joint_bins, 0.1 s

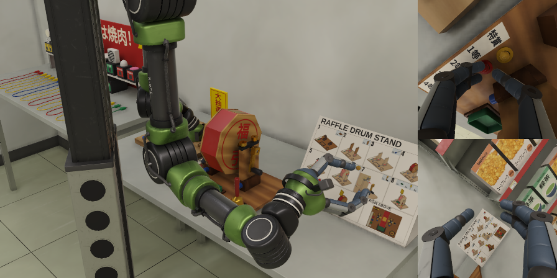R joints 64 -7 99 117 -106 49, 433 -421 421, 97 25 -4, 15 -69 -71, 42, tips 0 -30 145, 12 29 147, -12 29 147. L joints 76 -17 89 45 -73 85, 216 431 48, 4 -6 -100, 100 -8 5, 13, tips 0 16 145, 12 -13 146, -12 -15 146. Torso joints 840. Base. Camera 43 -1184 905, 12 90 -43, 99 -15 -3

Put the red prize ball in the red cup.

128 128 128 128 128 128 85 128 128 128 128 128 128 128 128 128 135 129 131 126 129 135 40 128 129 128 128 128 128 128 128 128 128 128 128 128
